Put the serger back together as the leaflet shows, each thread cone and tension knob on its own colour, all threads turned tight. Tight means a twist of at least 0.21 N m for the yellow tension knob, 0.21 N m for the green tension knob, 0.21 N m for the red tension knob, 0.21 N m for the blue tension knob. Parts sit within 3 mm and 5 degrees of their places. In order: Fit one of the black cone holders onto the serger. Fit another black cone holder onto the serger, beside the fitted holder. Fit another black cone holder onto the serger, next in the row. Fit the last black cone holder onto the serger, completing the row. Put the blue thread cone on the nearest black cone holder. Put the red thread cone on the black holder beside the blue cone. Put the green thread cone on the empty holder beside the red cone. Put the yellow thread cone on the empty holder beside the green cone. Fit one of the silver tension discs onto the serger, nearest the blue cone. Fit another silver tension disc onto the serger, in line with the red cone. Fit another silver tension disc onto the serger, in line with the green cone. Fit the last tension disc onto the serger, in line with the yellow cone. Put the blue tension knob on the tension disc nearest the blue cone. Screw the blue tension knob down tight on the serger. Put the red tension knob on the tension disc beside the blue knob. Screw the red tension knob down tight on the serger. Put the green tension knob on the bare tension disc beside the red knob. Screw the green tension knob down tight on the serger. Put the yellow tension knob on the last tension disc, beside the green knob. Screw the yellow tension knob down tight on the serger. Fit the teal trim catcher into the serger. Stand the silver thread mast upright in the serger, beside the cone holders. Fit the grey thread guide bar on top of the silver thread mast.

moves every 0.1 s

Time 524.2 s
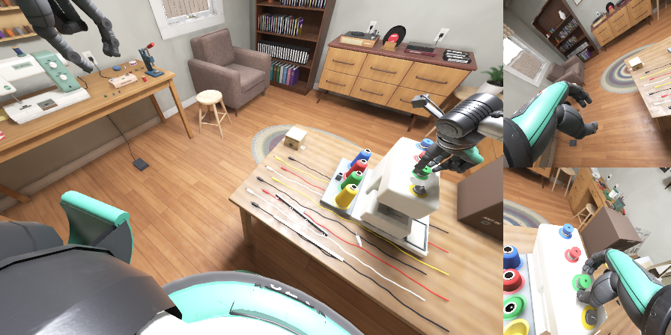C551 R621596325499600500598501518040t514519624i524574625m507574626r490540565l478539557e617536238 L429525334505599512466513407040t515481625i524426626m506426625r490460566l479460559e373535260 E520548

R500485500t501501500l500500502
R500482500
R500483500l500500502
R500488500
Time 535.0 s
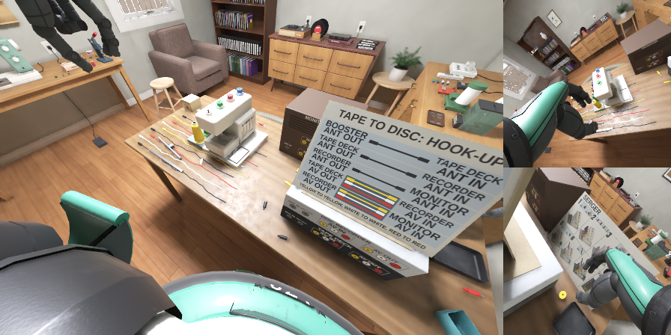C551 R643606302483599501509501600047t515516624i523578625m507578626r490540566l478539560e622537202 L429525334505599512466513407040t515481625i524426626m506426625r490460566l479460559e373535260 E520548

R497534499e501504508
R499536500501500500500
R500537499
R500534499
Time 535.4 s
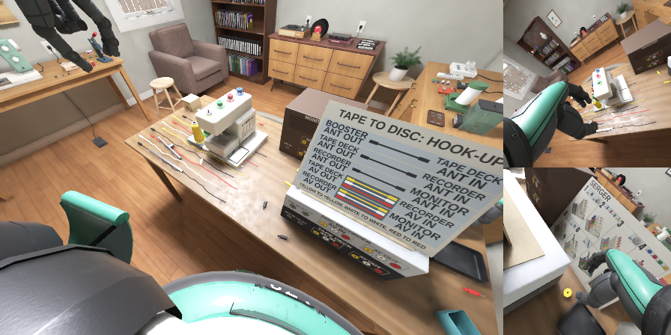C551 R642619301483598501508500600047t515516624i523578625m507578626r490540566l478539560e622540205 L429525334505599512466513407040t515481625i524426626m506426625r490460566l479460559e373535260 E520548

R500525500
R500517500
R500508500
hold
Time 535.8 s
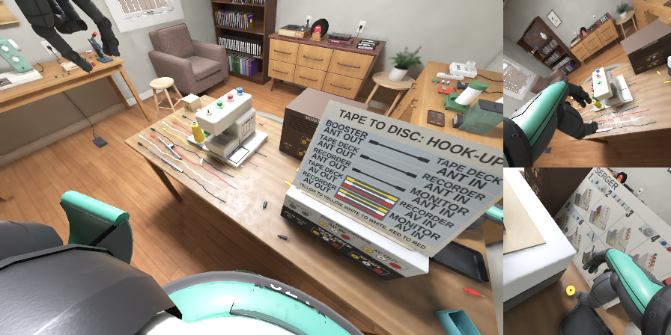C551 R642629301483598502509500600047t515516624i523578625m507578626r490540566l478539560e622543208 L429525334505599512466513407040t515481625i524426626m506426625r490460566l479460559e373535260 E520548

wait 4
R500499501
hold
hold
hold
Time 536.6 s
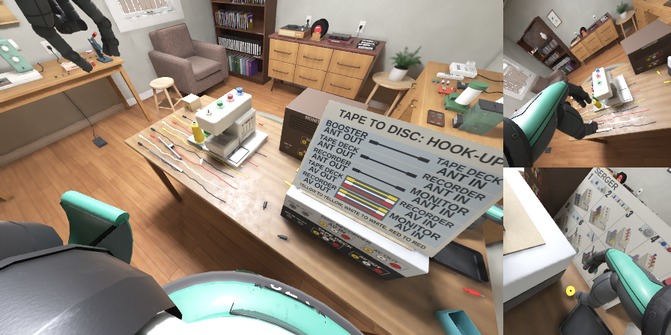C551 R642629301483598502509500600047t515516624i523578625m507578626r490540566l478539560e622543208 L429525334505599512466513407040t515481625i524426626m506426625r490460566l479460559e373535260 E520548

R500506500
R500514500
R500523500
R500527500
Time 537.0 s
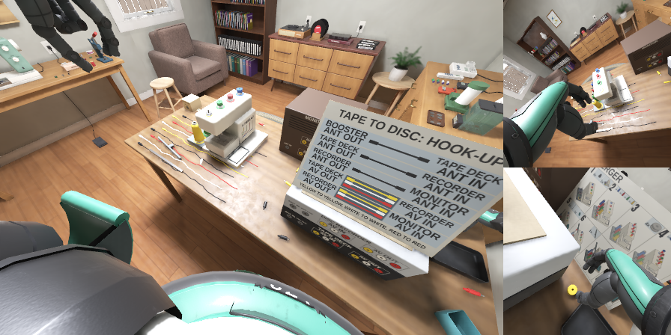C551 R642634301483598502509500600047t515516624i523578625m507578626r490540566l478539560e621545210 L429525334505599512466513407040t515481625i524426626m506426625r490460566l479460559e373535260 E520548

R500525499
R500518500
R500509500
hold
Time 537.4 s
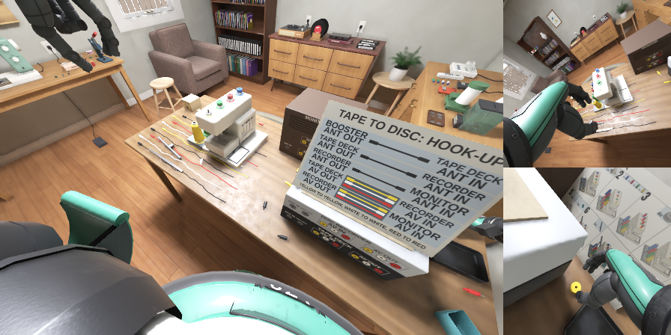C551 R642642301483598502509500600047t515516624i523578625m507578626r490540566l478539560e621550213 L429525334505599512466513407040t515481625i524426626m506426625r490460566l479460559e373535260 E520548

R501500499
hold
R500500500
R500501500
R500506500
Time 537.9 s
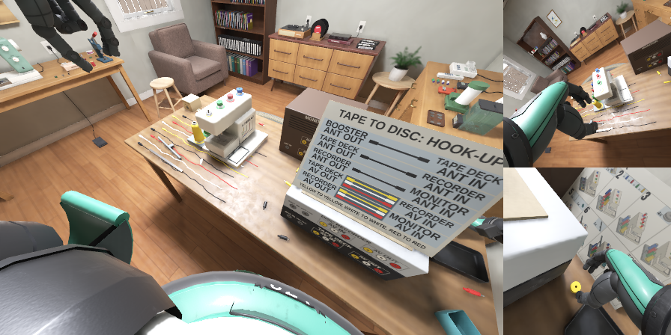C551 R642643301483598502509500600047t515516624i523578625m507578626r490540566l478539560e621550213 L429525334505599512466513407040t515481625i524426626m506426625r490460566l479460559e373535260 E520548

R500513500
R499521501
R500527500t500503500i500497500m500497500e495515513
R500526500t500507500m500496499e494515513
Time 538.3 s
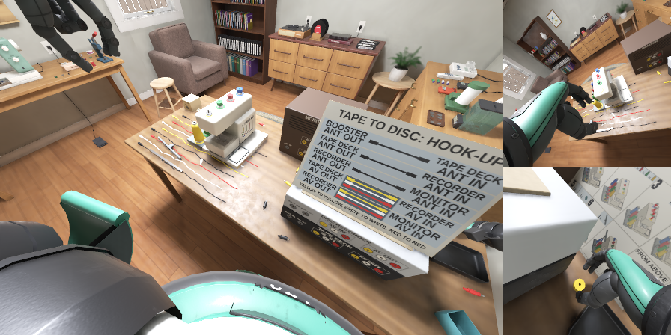C551 R642651301482598501509500600046t515516624i523577625m507578626r490540566l478539560e619555217 L429525334505599512466513407040t515481625i524426626m506426625r490460566l479460559e373535260 E520548

R500521500t500502500i500498500m500497500e495513511
R499514499t501507499i500496499m500496499l501500499e496510506
R500507500t500498500i500499500m500501500l501500500
Rt500498500m500501500
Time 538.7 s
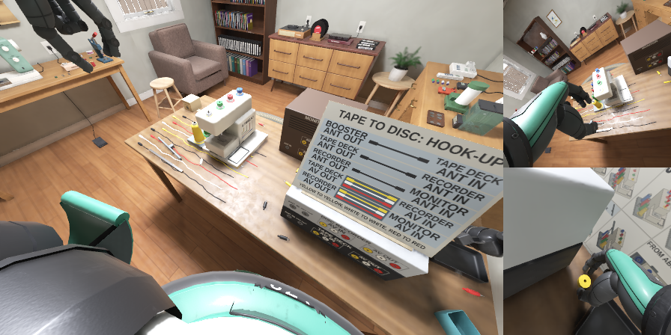C551 R642658301483598502509500600036t515522624i523573625m507573625r490540566l479539559e617559220 L429525334504599512466513407040t515481625i524426626m506426625r490460566l479460559e373535260 E520548

R500501500
Ri500501500
hold
Rt500503500i500497500m500497500
Rt500505500i500495500m500495500
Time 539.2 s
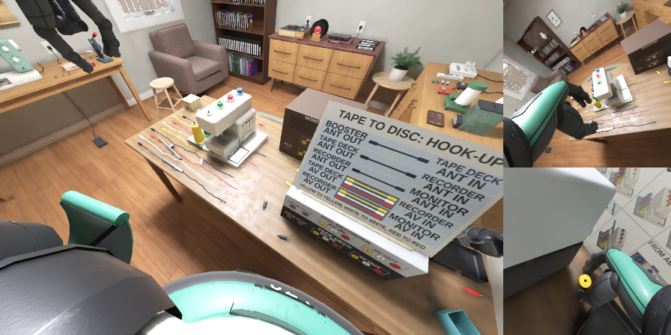C551 R642658301483598502509500600038t515520624i523573625m507573625r490540566l479539559e617559220 L429525334504599512466513407040t515481625i524426626m506426625r490460566l479460559e373535260 E520548

Ri500495500
Rt500504500i500495500m500495500
Rt500503500i500495500m500495500
Rt500503500i500495500m500495500
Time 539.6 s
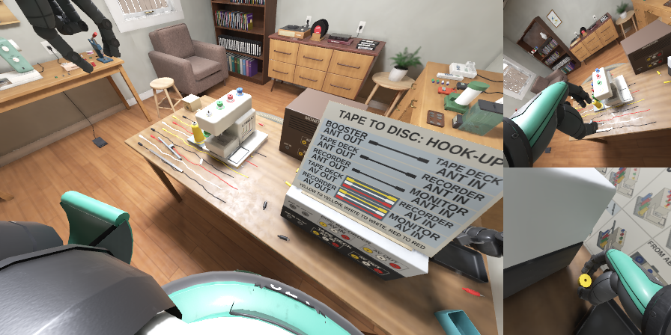C551 R642658301483598502509500600028t515525624i524567625m507568625r490540566l479539559e617559220 L429525334505599512466513407040t515481625i524426626m506426625r490460566l479460559e373535260 E520548

Rt500504500i500495500m500495500
Rt500504500i500495500m500495500
Rt500499500i500497500m500501500
Rt500506499i500498499m500497499
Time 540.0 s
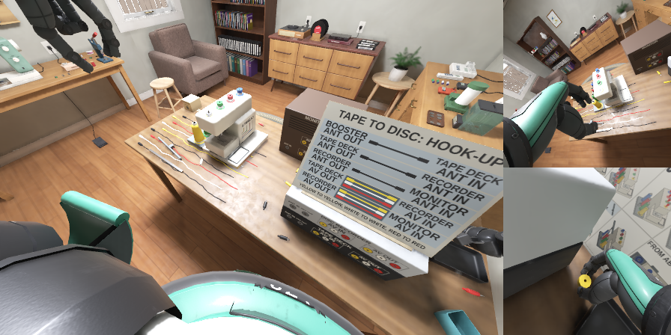C551 R642658301483599502509500600025t515525625i524563626m507565626r490540566l479539559e617559220 L429525334505599512466513407040t515481625i524426626m506426625r490460566l479460559e373535260 E520548

Rt501514496i499495498m499494497r500500497l500500497
Rt502519495i499493498m499492497
Ri499493498r500500497
Ri499491498m500491497r500500497l501500498
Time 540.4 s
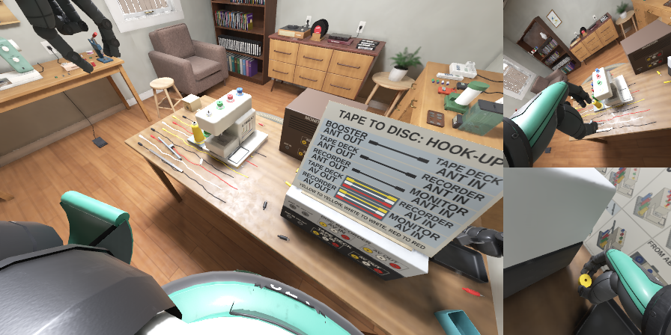C551 R642658301483599502509500600021t515528624i524563625m506565625r490540563l479539557e617559220 L429525334504599512466513407040t515481625i524426626m506426625r490460566l479460559e373535260 E520548

Rr500500497l501501498
Rr500500497l501501498
Rt501517495i498492497r500500497l500500498
R500499500
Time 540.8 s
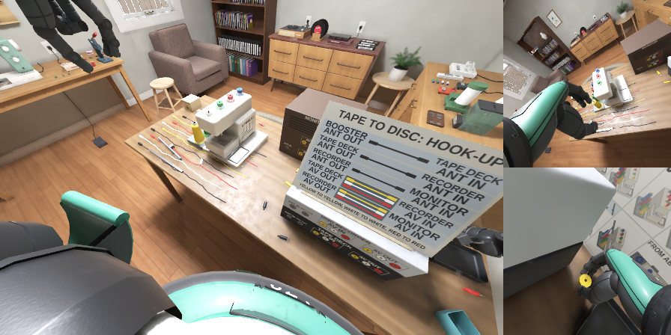C551 R642658301483599502509500600021t515527624i524563626m506564625r491540560l479540554e617559220 L429525334505599512466513407040t515481625i524426626m506426625r490460566l479460559e373535260 E520548

R500495499r500501498l500500498
R501489497
R501478493
R500468490r499501499l500501499
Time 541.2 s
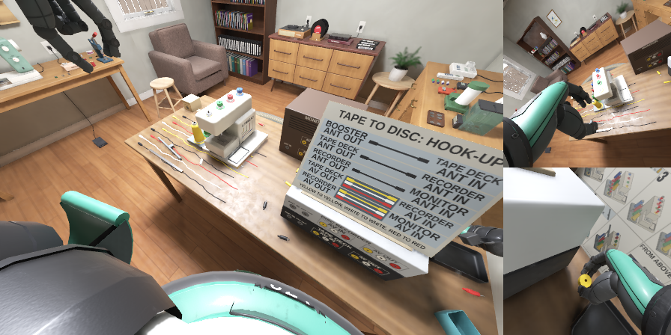C551 R642651299483599502509500600021t515527624i523563625m506564625r491541558l479540552e619556216 L429525334504599512466513407040t515481625i524426626m506426625r490460566l479460559e373535260 E520548

R499456489500499500500
R498449491500498501500
R498445495500498501500r500501499l500501499
R497444499499498501500
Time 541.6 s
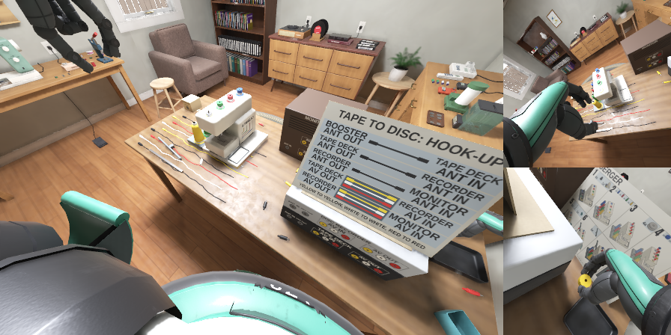C551 R642630296483599502507499600021t515527624i523563625m506564625r490542556l478542551e621544205 L429525334504599512466513407040t515481625i524426626m506426625r490460566l479460559e373535260 E520548

R497443502499497500500
R497442502
R497443502500498501500
R497443502500497501500
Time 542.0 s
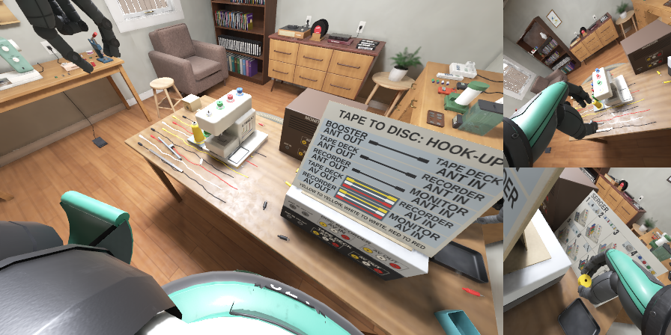C551 R640606297483599501504500600021t515527624i523563625m506564625r490542556l478542551e621537198 L429525334504599512466513407040t515481625i524426626m506426625r490460566l479460559e373535260 E520548

R498443502500497501500
R497443502500497501500
R497443502
R497443502500498500500
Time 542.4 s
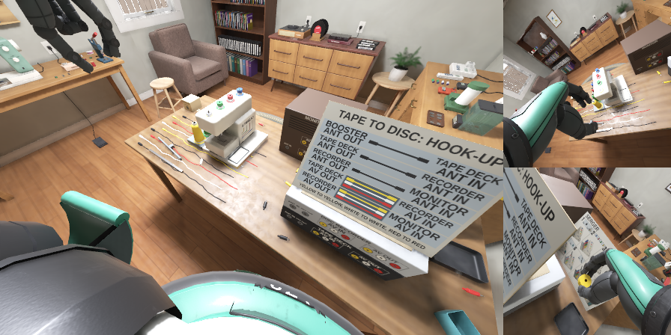C551 R639582298483598501500499600021t515527624i523563625m506564625r490542556l478542551e621533195 L429525334504599512466513407040t515481625i524426626m506426625r490460566l479460559e373535260 E520548

R497443502500497500500
R497444502499497500500
R497444502499498501500
R496444502500497501500
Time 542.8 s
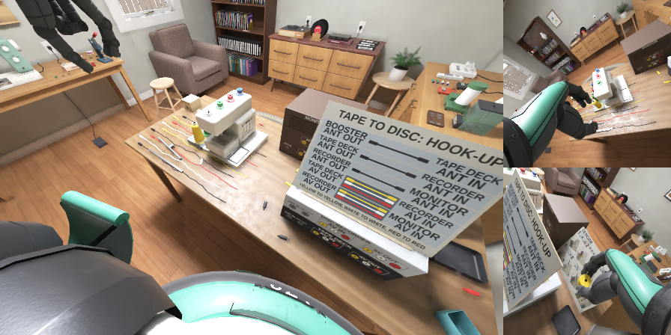C551 R638558299482598500496500600021t515527624i523563625m506564625r490542556l478542551e621532198 L429525334504599512466513407040t515481625i524426626m506426625r490460566l479460559e373535260 E520548

R495448503500496500500
R493454505500494500500
R488467509500490500500
R483480512500486500500
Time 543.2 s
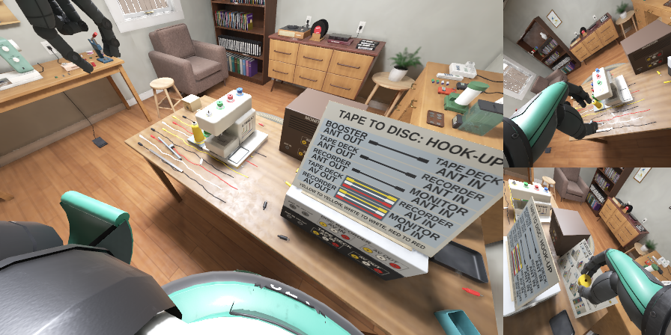C551 R634541302483599498485499599021t515527624i523563625m506564625r490542556l478542551e622530207 L429525334504599512466513407040t515481625i524426626m506426625r490460566l479460559e373535260 E520548

R479491515500484500500
R477497517500482500500
R476500517500481500500
R476500517500480500500
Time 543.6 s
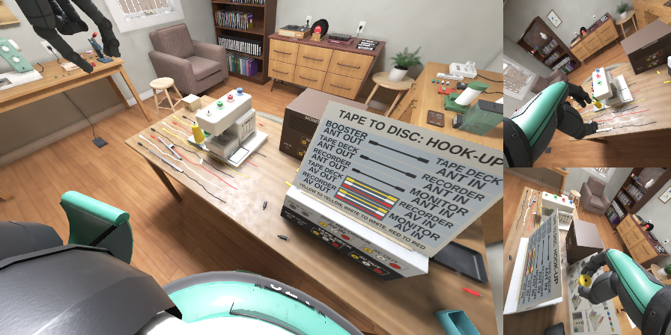C551 R625540308484598494459499591021t515527624i523563625m506564625r490542556l478542551e622530218 L429525334504599512466513407040t515481625i524426626m506426625r490460566l479460559e373535260 E520548

R477500516500481500500
R479500514500483500500e497486517
R484499511500487500500
R490498507501492500500
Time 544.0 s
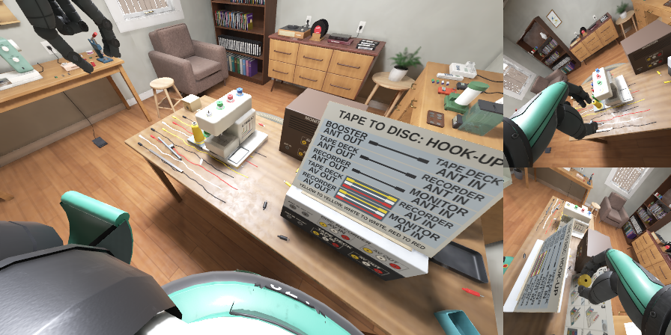C551 R617540314486599490440499580021t515527624i523563625m506564625r490542556l478542551e621526227 L429526334504599512466513407040t515481625i524426626m506426625r490460566l479460559e373535260 E520548

R494501503500496500500
hold
R500500500
hold
hold
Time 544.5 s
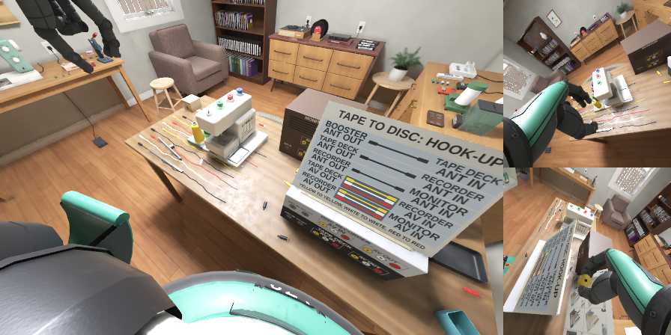C551 R616540314486599490438499579021t515527624i523563625m506564625r490542556l478542551e620526229 L429526334504599512466513407040t515481625i524426626m506426625r490460566l479460559e373535260 E520548

B500506505
B500516513
B500528521
Rt500517495r500501500 B500537529
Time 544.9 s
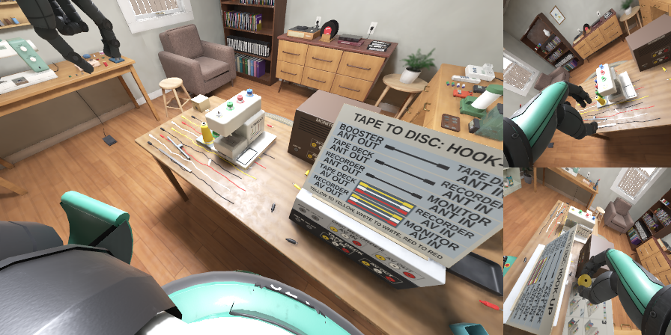C551 R616541314485598490438499579021t515527624i523563625m506564625r490542556l478542551e620526227 L429525334504599513466513407040t515481625i524426626m506426625r490460566l479460559e373535261 E520548

B500545535
B500550539
B500552541
B499550540
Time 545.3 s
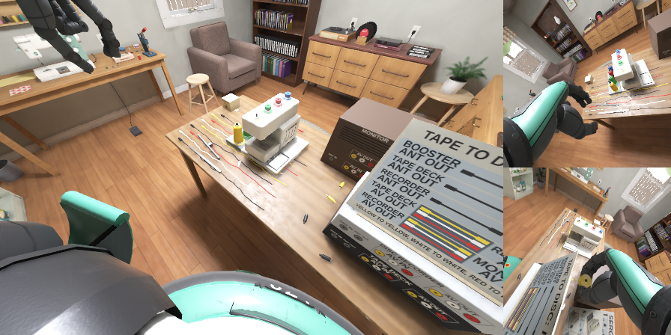C551 R616540314486599490438499579021t514527624i523563625m506565626r490543556l478542551e623526225 L429526334505599512466513407040t515481625i524426626m506426625r490460566l479460559e376535260 E520548

B499546537
B500540532
B500532525
B500521516
